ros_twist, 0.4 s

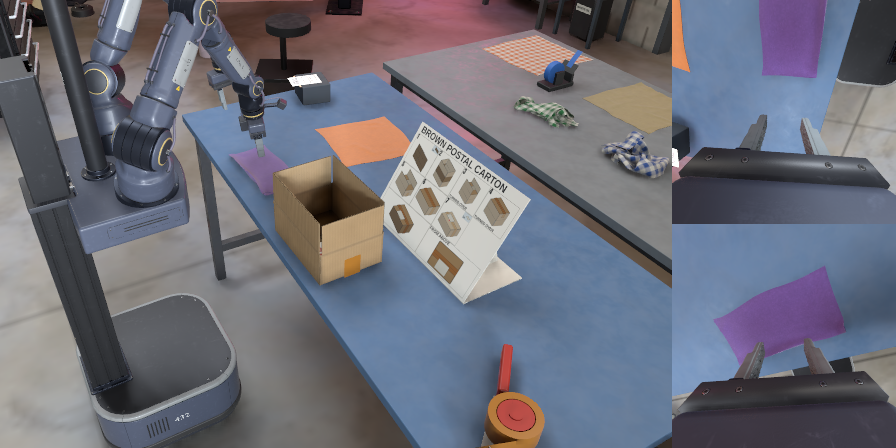R 444 20 108, 13 10 -99, -28 -95 -13, 56. L 450 234 160, 12 0 -99, -99 -1 -12, 48. Base. Camera -181 -1525 1083, 40 68 -61, 87 -50 1

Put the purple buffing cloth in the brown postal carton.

right_twist: {linear: {x: 0.034, y: 0.043, z: 0.007}, angular: {x: -0.21, y: 0.18, z: 0.53}}
right_gripper: {position: 0.060}
left_twist: {linear: {x: 0.039, y: 0.051, z: 0.039}, angular: {x: -0.01, y: 0.21, z: 0.01}}
left_gripper: {position: 0.048}
cmd_vel: {linear: {x: 0.000, y: 0.000}, angular: {z: 0.000}}
